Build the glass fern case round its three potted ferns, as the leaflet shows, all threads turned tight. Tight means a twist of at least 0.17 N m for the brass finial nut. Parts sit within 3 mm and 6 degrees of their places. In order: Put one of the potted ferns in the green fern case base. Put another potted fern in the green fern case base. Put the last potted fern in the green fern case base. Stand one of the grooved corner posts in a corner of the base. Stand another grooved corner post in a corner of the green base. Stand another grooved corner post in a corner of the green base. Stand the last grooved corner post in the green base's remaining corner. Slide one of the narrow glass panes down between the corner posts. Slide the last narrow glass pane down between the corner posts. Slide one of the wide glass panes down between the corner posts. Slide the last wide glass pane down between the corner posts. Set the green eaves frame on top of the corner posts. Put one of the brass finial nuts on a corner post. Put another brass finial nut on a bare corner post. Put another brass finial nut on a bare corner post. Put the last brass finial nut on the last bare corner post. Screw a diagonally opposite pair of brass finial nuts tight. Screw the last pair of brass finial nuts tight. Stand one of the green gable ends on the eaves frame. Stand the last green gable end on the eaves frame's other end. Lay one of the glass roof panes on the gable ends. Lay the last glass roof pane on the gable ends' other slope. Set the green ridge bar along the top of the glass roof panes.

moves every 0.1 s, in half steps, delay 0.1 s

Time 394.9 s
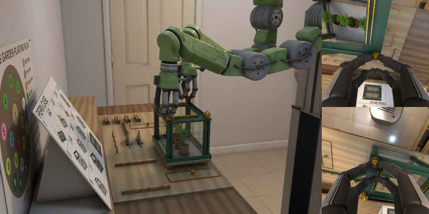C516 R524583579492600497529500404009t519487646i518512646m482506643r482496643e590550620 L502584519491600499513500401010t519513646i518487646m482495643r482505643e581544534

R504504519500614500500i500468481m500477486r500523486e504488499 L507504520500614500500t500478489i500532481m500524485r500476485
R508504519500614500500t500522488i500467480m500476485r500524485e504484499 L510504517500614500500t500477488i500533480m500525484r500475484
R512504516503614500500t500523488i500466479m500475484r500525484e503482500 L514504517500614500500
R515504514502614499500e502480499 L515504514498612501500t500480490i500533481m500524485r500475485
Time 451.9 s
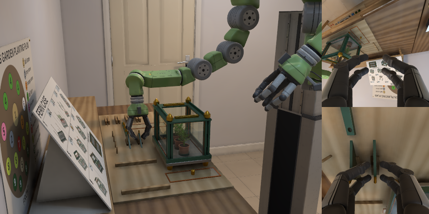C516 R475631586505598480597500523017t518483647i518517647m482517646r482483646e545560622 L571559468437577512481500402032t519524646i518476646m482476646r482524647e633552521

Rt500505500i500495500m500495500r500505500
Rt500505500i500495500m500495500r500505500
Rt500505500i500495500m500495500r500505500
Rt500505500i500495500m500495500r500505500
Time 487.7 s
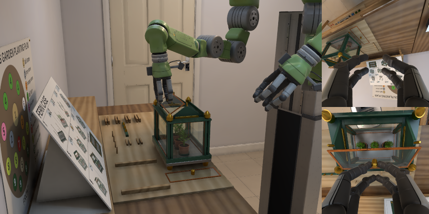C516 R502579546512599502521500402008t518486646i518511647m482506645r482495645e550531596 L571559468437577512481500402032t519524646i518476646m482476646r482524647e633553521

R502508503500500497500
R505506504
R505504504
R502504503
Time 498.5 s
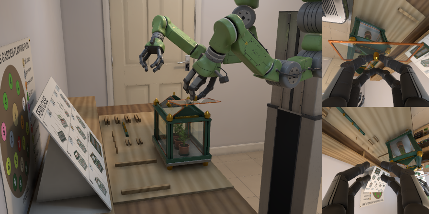C516 R486558622477577440593500463023t518480646i518520646m482520646r482480646e566549645 L527565522456585530428487432009t519514646i518489646m482497646r482508646e613557535

L507500551509444523500
L507502551510446525500
L509506550511448526500
L508510553514448530500
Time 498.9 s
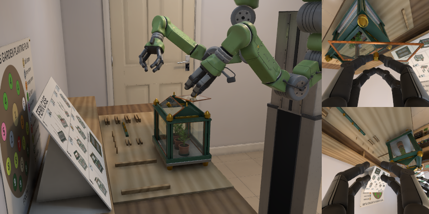C516 R486558622477577440593500463023t518480646i518520646m482520646r482480646e566549645 L527565532433573511465482408009t519514646i518489646m482497646r482508646e628569547

L508512553516450533500
L508518553515452536500
L508524556517454537500
L507524554516464533500
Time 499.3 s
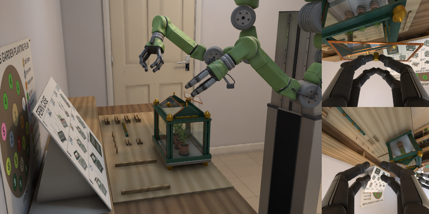C516 R486558622477577440593500463023t518480646i518520646m482520646r482480646e566549645 L528569544417555490505490401009t519514646i518489646m482497646r482508646e646577552

L505524548512474528500
L503524532507486517500
L503520515
L504512502501500502500
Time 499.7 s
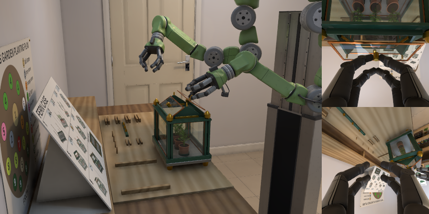C516 R486559622477577440593500463023t518480646i518520646m482520646r482480646e566549645 L528573552412542480522500403009t519514646i518489646m482497646r482508646e652579550

L504504499
hold
hold
hold
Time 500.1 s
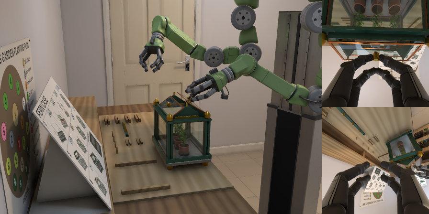C516 R486558622477577440593500463023t518480646i518520646m482520646r482480646e566549645 L528575553411542480522500403009t519514646i518489646m482497646r482508646e653580550

hold
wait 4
L503500500498498501500
L501500502498498504500
L500502500497498507500
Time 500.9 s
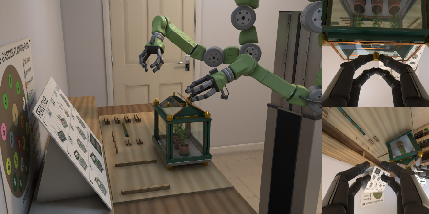C516 R486558622477577440593500463023t518480646i518520646m482520646r482480646e566549645 L528575553411541479523500403009t519514646i518489646m482497646r482508646e653580550

hold
hold
hold
L503498500
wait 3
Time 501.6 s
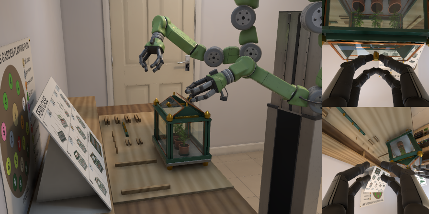C516 R486558622477577440593500463023t518480646i518520646m482520646r482480646e566549645 L528575553411539478524500403009t519514646i518489646m482497646r482508646e653580550

hold
hold
hold
L503498498
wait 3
L504498499498500501500
L502498499
L502500499
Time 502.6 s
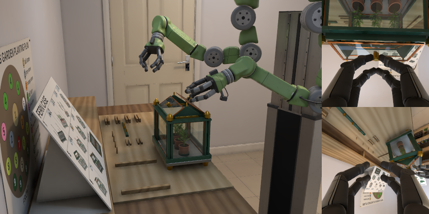C516 R486558622477577440593500463023t518480646i518520646m482520646r482480646e566549645 L528575552410539478524499403009t519514646i518489646m482497646r482508646e654580550

L502504499
L502508499
L502508499
L502506499
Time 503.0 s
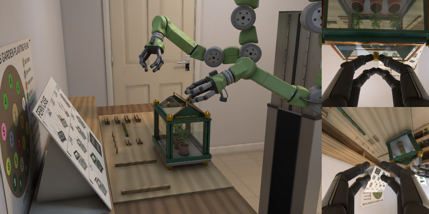C516 R486558622477577440593500463023t518480646i518520646m482520646r482480646e566549645 L527577552410538478524499403009t519514646i518489646m482497646r482508646e654580550

L503504500
L506504501
hold
L506500501
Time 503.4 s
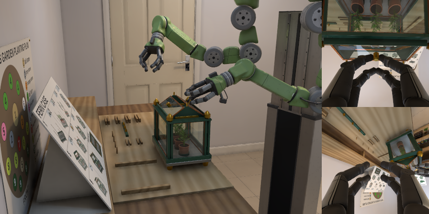C516 R486558622477577440593500463023t518480646i518520646m482520646r482480646e566549645 L528578552410538478524499403009t519514646i518489646m482497646r482508646e654580550

L504500499
L504500499
hold
hold
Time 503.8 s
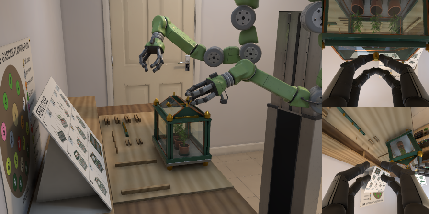C516 R486558622477577440593500463023t518480646i518520646m482520646r482480646e566549645 L528578552410538478524499403009t519514646i518489646m482497646r482508646e655580550

R493520500506496501500t500497500i500503500m500503500r500497500 Lt500492497i500511496m500513494r500488495
R480546502511492502500 Lt500497499i500504499m500504498r500496498
R466568504520488503500 Lt500501500i500499500m500499500r500501500
R458584503528484502500 Lt500501500m500499500r500501500
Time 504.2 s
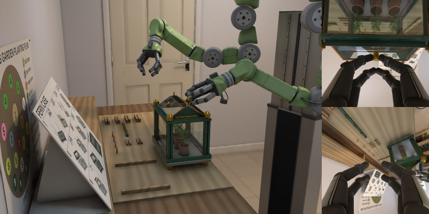C516 R481568622479581445595503469029t518478646i518523646m482523646r482478646e563550645 L528578552410538478524499403011t519515646i518488646m482496647r482509646e655580550

R453594504536478502500 Lt500502500i500498500m500498500r500502500
R451596503538474502500 Lt500502500i500498500r500502500
R452594502540472501500 Lt500505500i500494500m500493500r500507500
R452596502542470500500 L504496499t500505500i500492500m500487500r500509500
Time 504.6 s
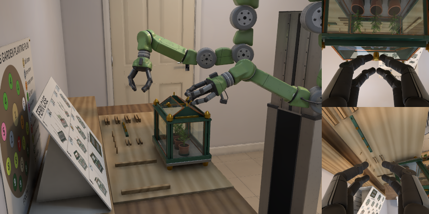C516 R472586624487592463599508486029t518477646i518523646m482523646r482477646e556550642 L528578552410538478524499403015t519517646i518486646m482494647r482511646e655580550

R452596502540468498500 L505478497t500503500i500493500m500487500r500508500
R453594504538470495500 L507462490t500499500i500497500
R456588504531476495500 L522462462500502497500
R460580502525480497500 L537472432501504494500t500499500i500501500
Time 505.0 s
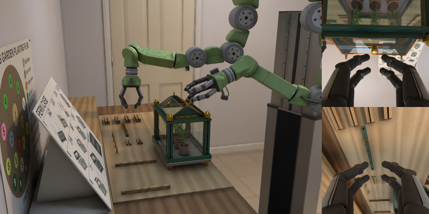C516 R460610625498599490599503513029t518477646i518523646m482523646r482477646e539548636 L530572549411539478523499403025t519520646i518479646m482480647r482519646e655579550

R470566502519484499500 L546478413500506490500
R477552502513490501500 L549482406500508486500
R487538502507496503500 L551482405500512486500
R494526499 L550482408500514483500
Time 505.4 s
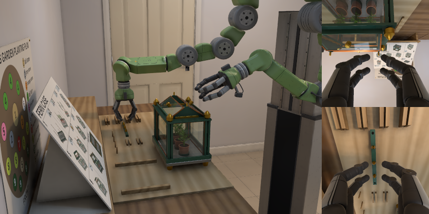C516 R455623626501600500598499522029t518477646i518523646m482523646r482477646e530545633 L540568529413547485516497401024t519520646i518480646m482480647r482520646e659576556

R500514500 L548482409499514481500
L546482409501514480500
L546484406501516480500
R502498499 L547484403501516480500
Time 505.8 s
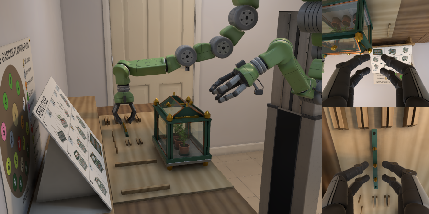C516 R454625626500600500598500521029t518477646i518523646m482523646r482477646e530546633 L550565510419559494504496400024t519520646i518480646m482480647r482520646e647573555

L547484403501516480500
L548482405501516480500
L549482406502516482500
L548482409503514483500
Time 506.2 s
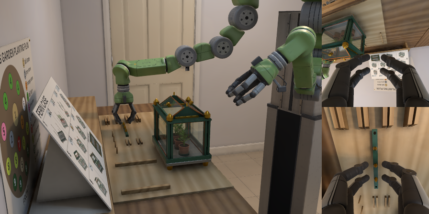C516 R454625626500600500598500521029t518477646i518523646m482523646r482477646e530546633 L559562492427568503492496400024t519520646i518480646m482480647r482520646e639567544

L543484418502512486500
L538486429499510488500
L532490441499506491500
L526490454501504494500
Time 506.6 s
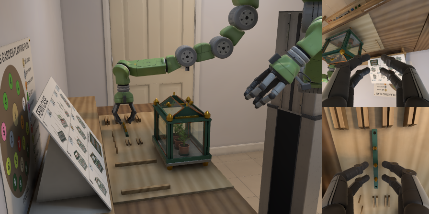C516 R454625626500600500598500521029t518477646i518523646m482523646r482477646e530546633 L568559474435575511482499402024t519520646i518480646m482480647r482520646e634555526

L520492466499502496500
L515494477
L509498489499500498500
hold
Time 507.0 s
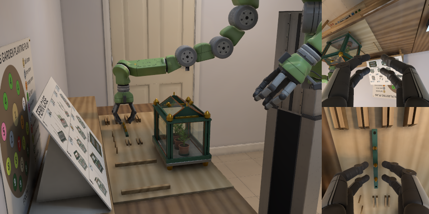C516 R454625626500600500598500521029t518477646i518523646m482523646r482477646e530546633 L571558468437576512481500402024t519520646i518480646m482480647r482520646e633551522

hold
hold
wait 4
L502500503
hold
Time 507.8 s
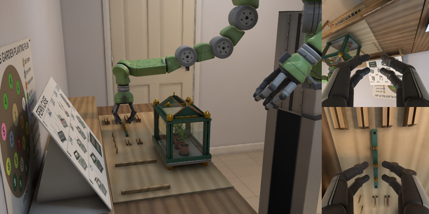C516 R454625626500600500598500521029t518477646i518523646m482523646r482477646e530546633 L571558468437577512481499402024t519520646i518480646m482480647r482520646e633551522

L501498502
hold
hold
R503514500
R502530503
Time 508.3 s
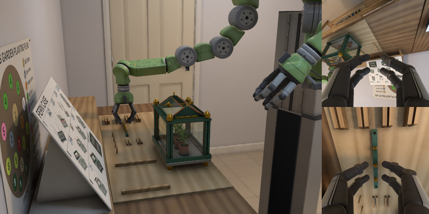C516 R454625626500600500598500521029t518477646i518523646m482523646r482477646e530546633 L571558468437577512481499402024t519520646i518480646m482480647r482520646e633551522

R502536503
R503534500500500500500
R503526500
R503518500
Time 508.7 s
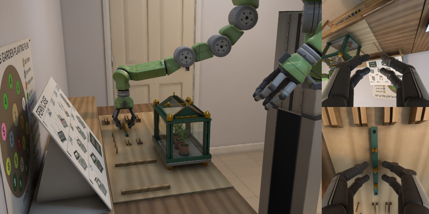C516 R454633626501600500598499522029t518477646i518523646m482523646r482477646e527547633 L571558468437577512481499402024t519520646i518480646m482480647r482520646e633551522

hold
hold
hold
hold
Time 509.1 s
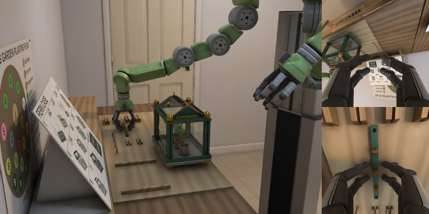C516 R454634626500600500598500521029t518477646i518523646m482523646r482477646e527547633 L571558468437577512481499402024t519520646i518480646m482480647r482520646e633551522

Rt500502500i500498500m500498500r500502500
Rt500504500i500496500m500496500r500504500
hold
Rt500504500i500496500m500496500r500504500
Rt500504500i500496500m500496500r500504500
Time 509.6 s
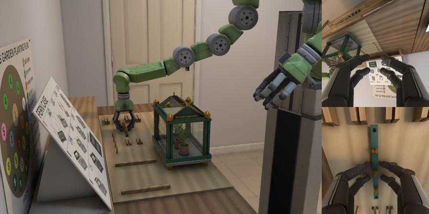C516 R454634626500600500598500521022t518482646i518519646m482519646r482481646e527547633 L571558468437577512481499402024t519520646i518480646m482480647r482520646e633551522

Rt500504500i500496500m500496500r500504500
Rt500504500i500496500m500496500r500504500
Rt500504500i500496500m500496500r500504500
Rt500504500i500496500m500496500r500504500
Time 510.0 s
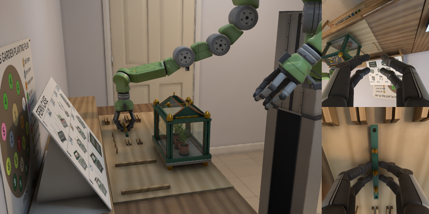C516 R454634626500600500598500521013t518486646i518515646m482515646r482485646e527547633 L571558468437577512481499402024t519520646i518480646m482480647r482520646e633551522

Rt500499500i500496500m500496500r500504500
Ri500501500m500501500r500504500
Rt500506498i500492497m500492497r500508497
Rt500519492i500475488m500475488r500524488
Rt500528484i500461475m500461475r500538475
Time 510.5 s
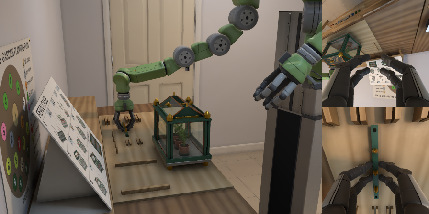C516 R454634626500600500598500521010t518488646i518514646m482514646r482488646e527547633 L571558468437577512481499402024t519520646i518480646m482480647r482520646e633551522

R506496501t500530481i500459471m500459471r500540471
R508476497t500529482i500460472m500460472
R510450490r500539472
R524428475r500539473
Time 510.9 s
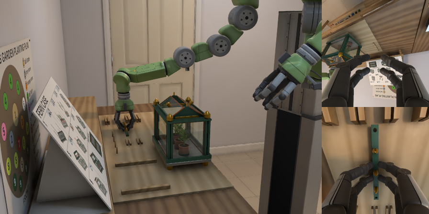C516 R454633626500600500598500522007t518489645i518512646m482512645r482489645e529548633 L571558468437577512481499402024t519520646i518480646m482480647r482520646e633551522

R537412462
R541404454
R541404451
R541406454
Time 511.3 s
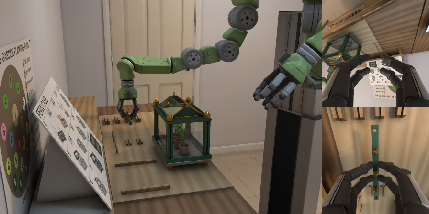C516 R462613617499600500598501522007t518489645i518512646m482512645r482489645e540548629 L571558468437577512481499402024t519520646i518480646m482480647r482520646e633551522

R541406454
R540406452
R540404452
R541404454
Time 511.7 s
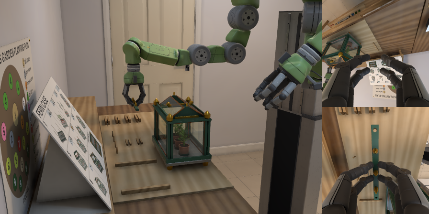C516 R469595608499600500598501521007t518489645i518512646m482512645r482489645e544544626 L571558468437577512481500402024t519520646i518480646m482480647r482520646e633551522

R544410452
R550420443500498497500
R557434432
R566456424
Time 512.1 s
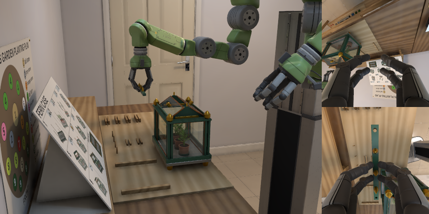C516 R480575595499600500598501522007t518489645i518512646m482512645r482489645e551533621 L571558468437577512481499402024t519520646i518480646m482480647r482520646e633551522

R571476417
R573488416
R573494416
R573498416
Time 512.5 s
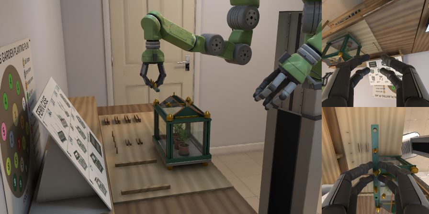C516 R493570579499600500597501522007t518489645i518512646m482512645r482489645e557532616 L571558468437577512481500402024t519520646i518480646m482480647r482520646e633551522

R571500417
R567500425
R560498433
R551498444e513496474
